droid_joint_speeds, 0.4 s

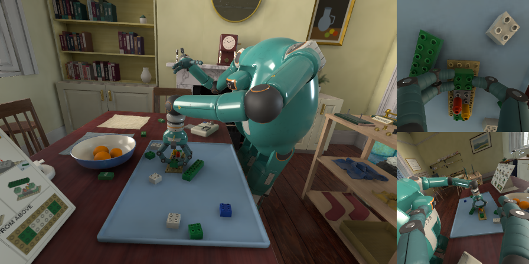R joints 18 49 19 115 130 -79 58, 352 -217 375, 8 99 -11, 95 -11 -28, 126, tips 0 -75 146, 12 74 147, -12 74 147. L joints 62 51 -66 95 70 -80 -138, 461 200 33, 2 -1 -100, 97 -24 2, 26, tips 0 23 129, 12 -20 130, -12 -20 130. Torso joints 483. Base. Camera 526 843 427, -22 -90 -37, -98 21 5

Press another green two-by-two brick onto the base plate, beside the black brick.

[0.00, 0.00, 0.00, 0.00, 0.00, 0.00, 0.00, 0.00, 0.000, 0.000, 0.000, 0.000, 0.000, 0.000, 0.000, 0.000, 0.000, 0.00, -0.03, -0.01, -0.03, 0.00, -0.01, -0.01, 0.91, 0.000, 0.000, 0.000, 0.000, 0.000, 0.000, 0.000, 0.000, 0.000, 0.000, 0.000, 0.000, 0.000]
